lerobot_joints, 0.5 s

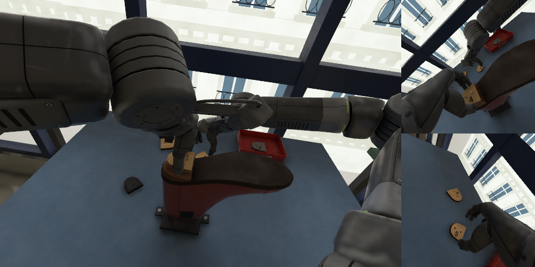R joints -27 107 29 116 69 -49 50, 499 -381 63, 0 0 -100, 100 -5 0, 56, tips 15 11 124, 24 83 125, 6 82 125, -10 40 66, -21 39 60. L joints 134 -3 -90 97 90 -64 64, 369 -203 220, -1 0 -100, -72 70 1, 42, tips 15 -17 125, 24 -76 125, 6 -74 125, -10 -43 56, -22 -42 51. Torso joints 170. Base. Camera 158 -57 483, 59 -52 -62, -59 -80 11
{"right_j1.pos": -26.6, "right_j2.pos": 106.7, "right_j3.pos": 28.6, "right_j4.pos": 115.6, "right_j5.pos": 69.4, "right_j6.pos": -48.6, "right_j7.pos": 50.5, "right_grip.pos": 58, "right_thumb_x.pos": 14.9, "right_thumb_y.pos": 11.4, "right_thumb_z.pos": 124.3, "right_index_x.pos": 23.8, "right_index_y.pos": 82.5, "right_index_z.pos": 125.4, "right_middle_x.pos": 6.3, "right_middle_y.pos": 82.3, "right_middle_z.pos": 125.0, "right_ring_x.pos": -9.6, "right_ring_y.pos": 40.1, "right_ring_z.pos": 66.0, "right_little_x.pos": -20.8, "right_little_y.pos": 38.9, "right_little_z.pos": 59.7, "left_j1.pos": 133.6, "left_j2.pos": -3.4, "left_j3.pos": -90.3, "left_j4.pos": 97.5, "left_j5.pos": 90.0, "left_j6.pos": -64.5, "left_j7.pos": 64.1, "left_grip.pos": 44, "left_thumb_x.pos": 15.2, "left_thumb_y.pos": -17.4, "left_thumb_z.pos": 124.7, "left_index_x.pos": 23.8, "left_index_y.pos": -75.8, "left_index_z.pos": 125.1, "left_middle_x.pos": 6.0, "left_middle_y.pos": -73.9, "left_middle_z.pos": 125.4, "left_ring_x.pos": -9.8, "left_ring_y.pos": -43.0, "left_ring_z.pos": 55.5, "left_little_x.pos": -21.8, "left_little_y.pos": -41.8, "left_little_z.pos": 50.6, "t1.pos": 170.4, "forward.pos": 0.0, "left.pos": 0.0, "turn_left.pos": 0.0}

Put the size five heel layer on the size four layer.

{"right_j1.pos": -29.2, "right_j2.pos": 107.1, "right_j3.pos": 28.0, "right_j4.pos": 115.6, "right_j5.pos": 65.6, "right_j6.pos": -46.5, "right_j7.pos": 53.7, "right_grip.pos": 58, "right_thumb_x.pos": 14.9, "right_thumb_y.pos": 11.2, "right_thumb_z.pos": 124.3, "right_index_x.pos": 24.0, "right_index_y.pos": 82.0, "right_index_z.pos": 125.3, "right_middle_x.pos": 6.3, "right_middle_y.pos": 82.1, "right_middle_z.pos": 125.0, "right_ring_x.pos": -9.6, "right_ring_y.pos": 40.1, "right_ring_z.pos": 66.1, "right_little_x.pos": -20.5, "right_little_y.pos": 38.9, "right_little_z.pos": 59.7, "left_j1.pos": 133.5, "left_j2.pos": -3.4, "left_j3.pos": -90.3, "left_j4.pos": 97.6, "left_j5.pos": 89.9, "left_j6.pos": -64.5, "left_j7.pos": 64.3, "left_grip.pos": 29, "left_thumb_x.pos": 16.1, "left_thumb_y.pos": -26.4, "left_thumb_z.pos": 123.7, "left_index_x.pos": 22.8, "left_index_y.pos": -71.8, "left_index_z.pos": 125.1, "left_middle_x.pos": 5.9, "left_middle_y.pos": -69.9, "left_middle_z.pos": 124.3, "left_ring_x.pos": -9.9, "left_ring_y.pos": -43.3, "left_ring_z.pos": 55.2, "left_little_x.pos": -21.4, "left_little_y.pos": -41.8, "left_little_z.pos": 50.6, "t1.pos": 170.4, "forward.pos": -0.1, "left.pos": 0.1, "turn_left.pos": 0.0}
